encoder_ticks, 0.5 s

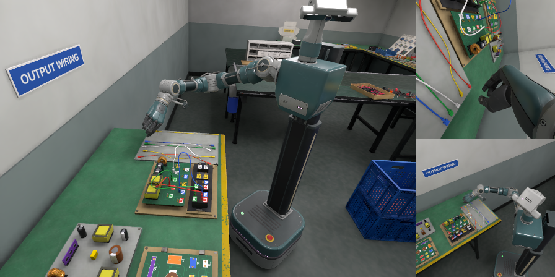R joints 27 62 -21 98 74 -51 -57, 603 -342 905, 51 -25 -82, 49 87 5, 7, tips 15 33 124, 16 61 126, 5 49 110, -11 45 97, -25 43 86. Torso joints 653. Base. Camera 942 457 1425, -55 -64 -54, -78 62 5
2360,2754,1807,3161,2886,1469,1405,7,15,33,124,16,61,126,5,49,110,-11,45,97,-25,43,86,653,0,0,2048

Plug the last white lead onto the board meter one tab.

2270,2740,1893,3155,2839,1493,1342,7,15,33,124,15,60,125,5,51,112,-11,46,99,-22,45,88,654,0,0,2048
